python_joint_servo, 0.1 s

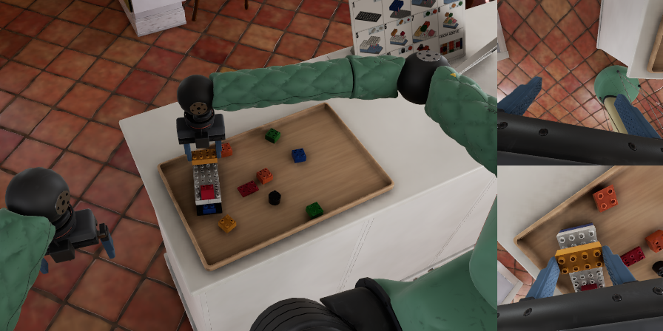R joints 78 2 -90 86 77 -89 91, 699 271 91, 0 0 -100, -12 -99 0, 62. L joints -53 70 62 137 86 -103 30, 405 559 230, 0 0 -100, 0 -100 0, 110. Torso joints 811. Base. Camera -48 359 1033, 58 -16 -80, -26 -97 1
right.servo_j([1.353, 0.039, -1.566, 1.495, 1.351, -1.548, 1.580])
right.gripper.move(0.062)
left.servo_j([-0.931, 1.219, 1.075, 2.395, 1.504, -1.797, 0.519])
left.gripper.move(0.110)
torso.move(0.811)
base.move(0.000, 0.000, 0.000)

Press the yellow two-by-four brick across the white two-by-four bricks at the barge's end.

right.servo_j([1.342, 0.038, -1.576, 1.488, 1.340, -1.536, 1.578])
right.gripper.move(0.052)
left.servo_j([-0.930, 1.219, 1.075, 2.395, 1.505, -1.798, 0.519])
